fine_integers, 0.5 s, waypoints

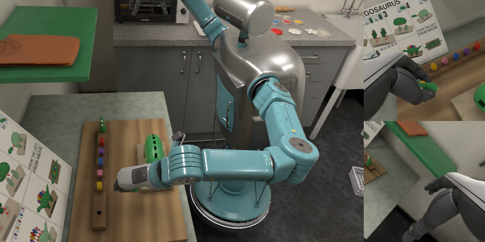R 460 -155 347, 0 0 -100, 100 0 0, 96, tips 15 -12 123, 21 106 124, 4 106 125. L 599 432 108, -2 -41 -91, -100 9 -1, 15, tips 15 -29 124, 21 -59 126, 4 -59 125. Base. Camera 643 907 720, -24 -73 -63, -97 25 8
46045,-15482,34739,-22211,-22212,-3,9600,1503,-1202,12307,2122,10563,12425,404,10632,12533,59946,43198,10796,18956,-20703,4221,1490,1462,-2937,12418,2079,-5929,12585,449,-5925,12492,0,0,0

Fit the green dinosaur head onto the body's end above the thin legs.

46031,-15500,34750,-22216,-22214,0,9600,1500,-1198,12309,2123,10560,12426,403,10630,12534,55172,42341,11470,16549,-18308,7137,7,1616,-4445,12019,2003,-4771,12187,479,-5433,12285,-5,3,0
